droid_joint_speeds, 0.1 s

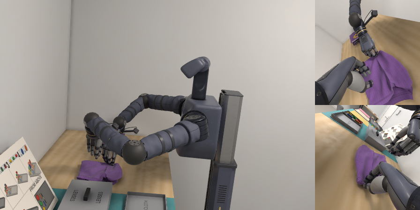R joints 83 41 -102 111 87 -36 -12, 450 -29 825, 1 7 -100, 20 98 7, 0, tips 12 39 125, 18 52 126, 4 51 126, -13 47 121, -27 49 109. L joints 75 45 -71 98 103 -71 -38, 507 117 917, -2 1 -100, -5 100 1, 16, tips 15 -31 124, 21 -62 125, 4 -62 125, -12 -63 122, -27 -65 109. Torso joints 624. Base. Camera 228 1734 1536, 1 -98 -21, -100 -3 9

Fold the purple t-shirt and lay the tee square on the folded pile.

[-0.01, 0.00, 0.00, 0.00, -0.01, 0.01, 0.01, 1.00, 0.000, 0.000, 0.000, 0.000, 0.000, 0.000, 0.000, 0.000, 0.000, 0.000, 0.000, 0.000, 0.000, 0.000, 0.000, 0.08, -0.39, -0.03, -0.33, -0.14, -0.03, 0.07, 0.83, 0.000, 0.000, 0.000, 0.000, 0.000, 0.000, 0.000, 0.000, 0.000, 0.000, 0.000, 0.000, 0.000, 0.000, 0.000, 0.004, 0.000, 0.000, 0.00]
